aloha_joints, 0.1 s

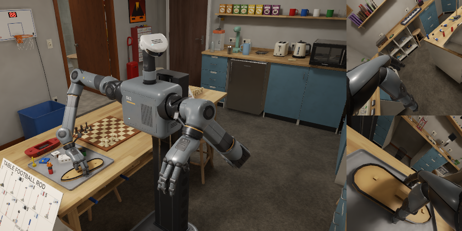R joints 12 99 -70 110 -34 33 57, 297 -326 21, 0 -2 -100, 8 100 -2, 87, tips 16 -7 124, 28 97 125, 6 97 125, -13 40 61. L joints -3 62 43 132 74 -103 20, 418 440 404, 0 0 -100, -100 0 0, 96, tips 17 13 122, 29 -106 123, 6 -107 125, -18 -107 121. Torso joints 713. Base. Camera 938 838 914, -72 -56 -42, -62 79 0
[-0.057, 1.077, 0.747, 2.300, 1.288, -1.800, 0.354, 1.00, 0.017, 0.013, 0.122, 0.029, -0.106, 0.123, 0.006, -0.107, 0.125, -0.018, -0.107, 0.121, 0.204, 1.736, -1.220, 1.919, -0.597, 0.579, 1.002, 0.91, 0.016, -0.007, 0.124, 0.028, 0.097, 0.125, 0.006, 0.097, 0.125, -0.013, 0.040, 0.061, 0.713, 0.000, 0.000, 0.000]

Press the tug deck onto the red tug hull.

[-0.056, 1.078, 0.746, 2.300, 1.288, -1.799, 0.354, 1.00, 0.017, 0.013, 0.122, 0.029, -0.106, 0.123, 0.006, -0.107, 0.125, -0.018, -0.107, 0.121, 0.203, 1.733, -1.219, 1.916, -0.593, 0.581, 0.997, 0.75, 0.018, 0.027, 0.126, 0.027, 0.081, 0.127, 0.006, 0.080, 0.124, -0.013, 0.040, 0.059, 0.713, 0.000, 0.000, 0.000]
